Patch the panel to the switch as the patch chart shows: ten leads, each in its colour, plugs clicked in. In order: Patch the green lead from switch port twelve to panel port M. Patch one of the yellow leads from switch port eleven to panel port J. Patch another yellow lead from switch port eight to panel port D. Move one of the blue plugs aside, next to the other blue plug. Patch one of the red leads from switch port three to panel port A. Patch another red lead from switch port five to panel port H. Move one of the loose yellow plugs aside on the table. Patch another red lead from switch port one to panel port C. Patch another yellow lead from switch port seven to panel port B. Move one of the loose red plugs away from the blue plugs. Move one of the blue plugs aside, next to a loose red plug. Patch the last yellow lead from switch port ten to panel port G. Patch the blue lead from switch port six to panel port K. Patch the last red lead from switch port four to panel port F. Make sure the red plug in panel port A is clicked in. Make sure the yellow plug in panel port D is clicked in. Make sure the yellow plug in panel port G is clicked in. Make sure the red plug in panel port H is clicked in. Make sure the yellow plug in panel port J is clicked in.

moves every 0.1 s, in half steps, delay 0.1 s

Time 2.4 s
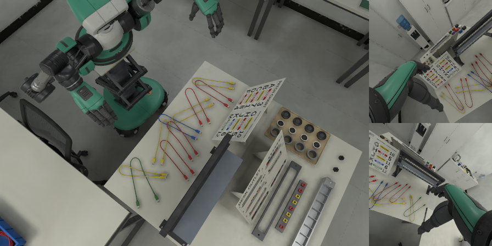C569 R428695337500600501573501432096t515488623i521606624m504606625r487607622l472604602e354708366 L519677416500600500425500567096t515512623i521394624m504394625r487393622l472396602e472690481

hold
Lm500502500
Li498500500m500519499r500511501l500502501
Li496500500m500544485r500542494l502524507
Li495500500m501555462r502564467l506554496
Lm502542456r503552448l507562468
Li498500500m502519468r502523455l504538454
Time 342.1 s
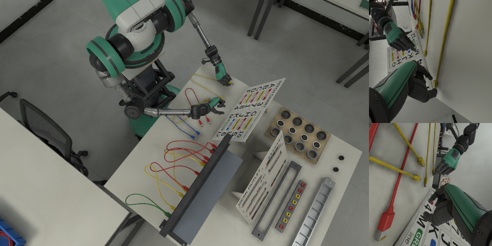C569 R557818393580559485519500598016t516525624i516568625m507544574r490540566l479540559e434789382 L571827445579559481523500597015t515474624i515432625m506457574r490460566l479461560e501777548

hold
hold
hold
Lt500496500i500505500
hold
Lt500496500i500506500
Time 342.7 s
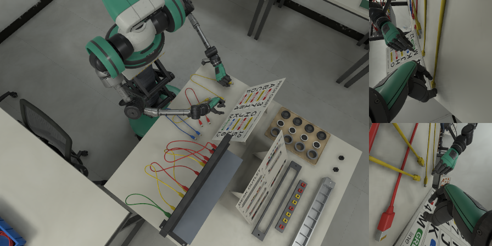C569 R557818393580558485519500598016t516525624i516568625m507544574r490540566l479540559e434789382 L571828445579559481523500597013t515473624i515433626m506457574r490460566l479461560e501777548

Lt501496500i501506500
Li501506500
Lt500497500i501507499
Lt500496500i501508499
Li501507499
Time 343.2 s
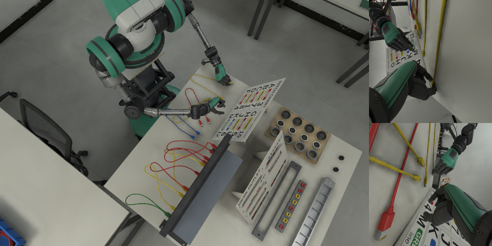C569 R557818393580558485519500598016t516525624i516568625m507544574r490540566l479540559e434789382 L571828444579559481523500597004t515468624i516440626m506457574r490460566l479461560e501777548

Lt500498500i500504499
Lt501491497i502510496m500500498r500500498l500500498
Lt502484494i503517493m501500497r500500497l501500497
Lt502482493i503519492r500500497
L500500500m500500497r500500497l501499497
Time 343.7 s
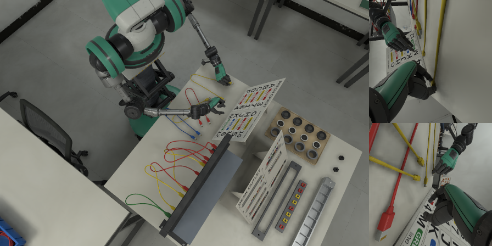C569 R557818393580558485519500598016t516525624i516568625m507544574r490540566l479540559e434789382 L571828444579559481523500597001t515466624i516442625m506457572r490460564l479461558e501777548

L500496500m500500497r500500497
L502488502m500500497r500500497l500500498
R500500502 L501480504t501489497i502513496m500500497r500500497l500500498
R498500510500504500500 L502474511t501493498i502509497m500500497l500500498
R496500522500512500500 L503474517m500500497r500499497l500499498
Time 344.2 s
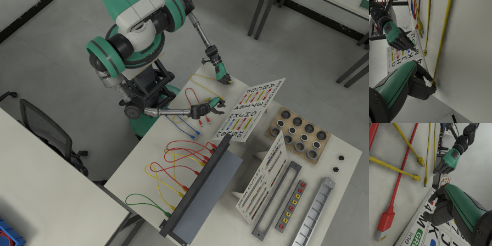C569 R557818394580559485519500598016t516525624i516568625m507544574r490540566l479540559e434789382 L571826445579559481523500597002t515466624i516442626m507456568r490460560l479460554e501776549

R495502540500520500500 L506478527m500500497l500499498
R494504558500528500500 L507482534m500500497
R494504572500534500500 L508484536m500499498r499499499l500499499
R493502578500538500500 L507486532
R492502574500536500500 L506490525
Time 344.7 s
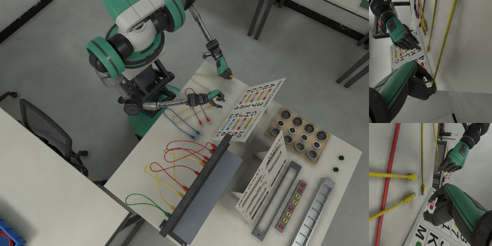C569 R556819406574559468540500592016t516525624i516568625m507544574r490540566l479540559e430794389 L573821453579559481523500597003t515467624i517442625m507456564r490459557l478459552e502768554

R493502566500534500500e492524588 L503494517r500498499
R494502550498528502500e498514562 L503496509
R496500534498518500500e500506538
R497500518500510500500e500504522
Re500500510
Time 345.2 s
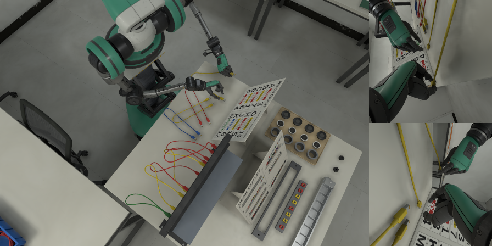C569 R555819418565559452559500580016t516525624i516568625m507544574r490540566l479540559e429800407 L574820456579559481523500597003t515467624i517442625m507455563r490457556l478459551e503764557

R500500502
hold
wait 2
R502506498e504498490
R507512497500498500500e508496479
R511520496e511492467
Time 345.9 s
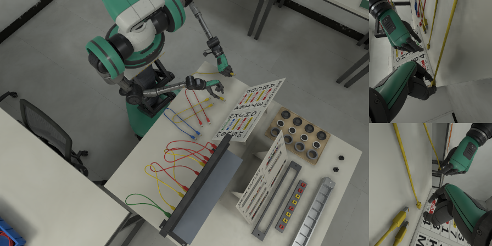C569 R555819419565559451560500580016t516525624i516568625m507544574r490540566l479540559e429800408 L574820456579559481523500597003t515467624i517442625m507455563r490457556l478459551e502764556

R513526494500496500500e514488464
R511528496e511490469
R505526497e506492479
R500518500
R500510500
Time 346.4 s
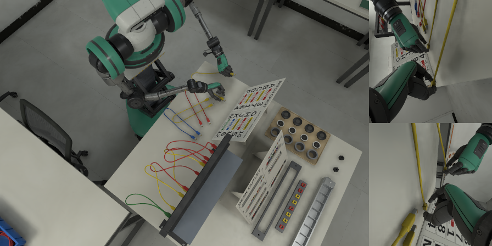C569 R557826417565559452559500581016t516525624i516568625m507544574r490540566l479540559e432798401 L574820456579559481523500597003t515467624i517442625m507455563r490457556l478459551e502764556

hold
R500502502
hold
Rt499504500i499495500
Lt502492498i501508498m500500499
Ri500495500
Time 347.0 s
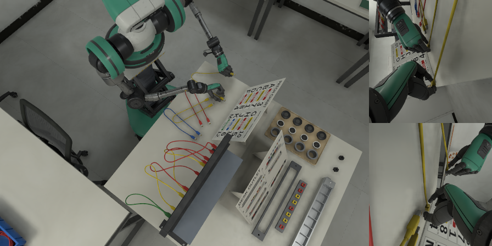C569 R557827418566559453559500581015t515525624i515568625m507544574r490540566l479540559e432797401 L574820456579559481523500597003t515467624i517442625m507455563r490457556l478459551e502764556

Rt500503500i501494500
Rt500503500i501495500
Rt500503500i500495500
Rt500503500i500495500
Rt500503500i500495500
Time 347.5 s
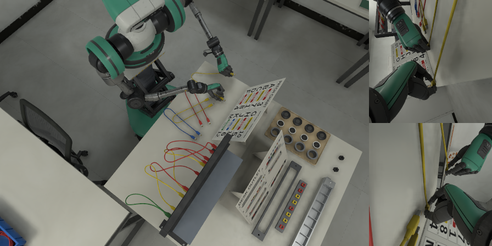C569 R557827418566559453559500581006t515531624i516559626m507544574r490540566l479540559e432797401 L574820456579559481523500597003t516467624i516442626m507455563r490457556l478459551e502764556

Rt501500500i500498499
Rt501507498i502492497m500500499r500500499
Rt502514496i503486494m500500497r500500497l500500497
Rt501519494i503483493
R500496500m500500497r500500497
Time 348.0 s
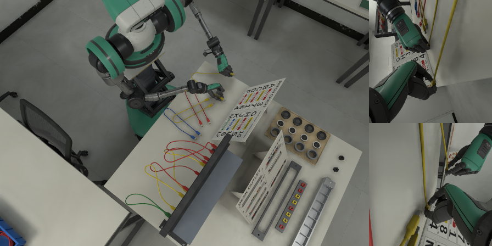C569 R557827418566559453559500581003t515532624i517556625m507544573r490540565l479540558e432797401 L574820456579559481523500597003t516467624i516442626m507455563r490457556l478459551e502764556

R500490500t502518494i503483493m500500497r500500497l501500498
R500476500m500500497l501501498
R498462500m500500497r500500497l500501498
R498458500i499482492m500500497r500500497l500500498
R500468498
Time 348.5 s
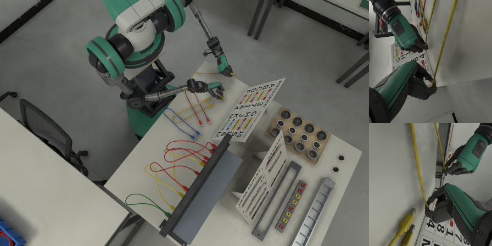C569 R557823418566559453559500581001t514534624i521556625m507544568r491540560l479540554e432797400 L574820456579559481523500597003t516467624i516442626m507455563r490457556l478459551e502764556

R500480498t505516495m500500497r500501498l500501498
hold
hold
Rt503518494i503483493m500501498r499501499l500501499
hold
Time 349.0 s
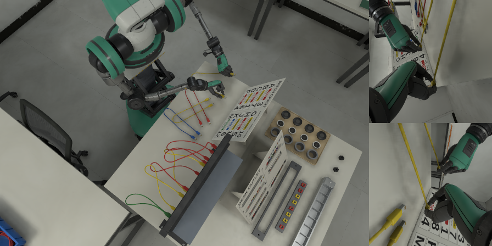C569 R557818417566559453559500581002t515533624i516556625m507544564r491541558l479541552e433797399 L574820456579559481523500597003t516467624i516442626m507455563r490457556l478459551e502764556

hold
R500490502r500501499 L500488500
R500474502 L498474500500502500500
R500448500 L498448500
R500426500e520486477 L498428500
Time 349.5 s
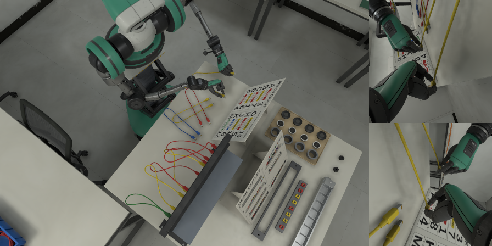C569 R557815418566559453559500581003t515533624i516556625m507545563r490542556l478542551e433796399 L574816456579559481524500597003t516467624i516442626m507455563r490457556l478459551e503762557

R498406498e529476462 L500410498t500491498i501510497
R495398493e530474464 L501408494t500489497i501512496e502474511
R487402482500498502500e521478469 L503424484500500498500t501487496i502513495l500500499e502500498
R479416468502498502500e510480465 L506452477501500496500t501489497i502511496e512518490
R469434452501498504500e498472439 L510486463499502496500t501492498i502508497e528526480
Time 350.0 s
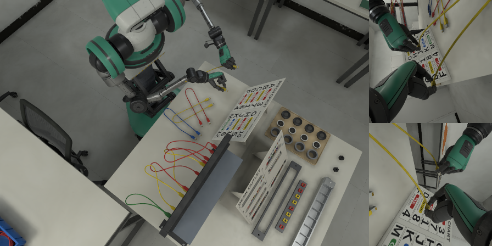C569 R555793415566559453558501582003t515533624i516556625m507545563r490542556l478542551e438792392 L574797454579558480524500597002t516467624i516443626m507455563r490457556l478458551e505755560

R463446439503498505500e486460413 L514512454499502494500i501508497
R460454433503498505500e477456407 L517528448499504494500
R457456430503498505500e470464424 L517532446499504494500t501490497i501510496
R457458430503498505500 L515530448t501488496i501512496
R457458432503498505500 L513524447499502496500t501486495i502514495
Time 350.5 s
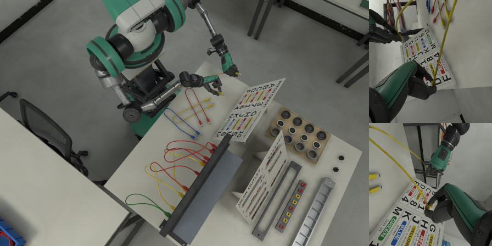C569 R546780400564562455557500582003t515533624i516556625m507545563r490542556l478542551e434783374 L578801441581555478526499596003t516467624i516443625m507455563r490457556l478459551e513763553

R458460434503498505500 L507504444499502496500t502484495i503515495
R460462437 L504484440t501484494i503518493
R461468441502498502500 L498456439498500498500t501483494i503519492
R460472445 L494436436498498500500
R460470447500498502500 L488422435
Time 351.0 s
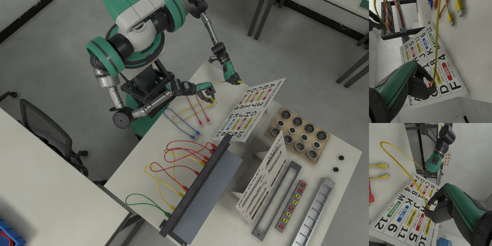C569 R535771385564565458555500584003t516533624i516556625m507545563r490542556l478542551e425778363 L579797427582552478527499596002t516466624i516443625m507455563r490457556l478459551e521771542

R462470447500498502500 L488418435500498500500t501488496i502513495e544520432
R462472447502498502500 L488416437500498500500t501493498i502508497e543522424
R462472447502498502500 L488414435498498500500
R462474449 L490416436498496500500i501508497
R464470449500498502500 L490416436
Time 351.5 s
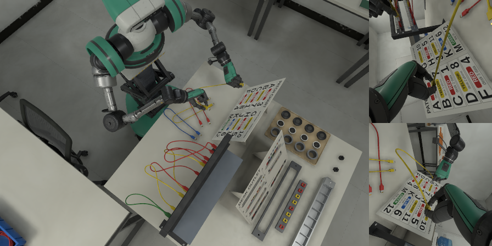C569 R526764372564566459553500584003t516533624i516556625m507545563r490542556l478542551e415774357 L576777410583552479525500597003t516467624i517442625m507455563r490457556l478459551e532776524

R467474454 L491424442500498500500t500491497i501510497
R470478459502498502500 L492436450
R478486472 L494454464500498502500t500491498
R486490484500498500500 L495470479t501492498i502509497
R495494493 L499486492
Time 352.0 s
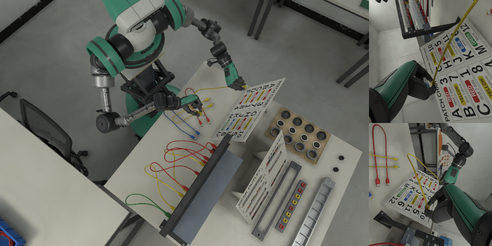C569 R518759362563567461552500585003t516533624i516556625m507545563r490542556l478542551e409770354 L574761398583553481522499597003t515467624i516442626m507455562r490457556l478459551e540776503

L500494498i501509497
hold
hold
hold
B501498500
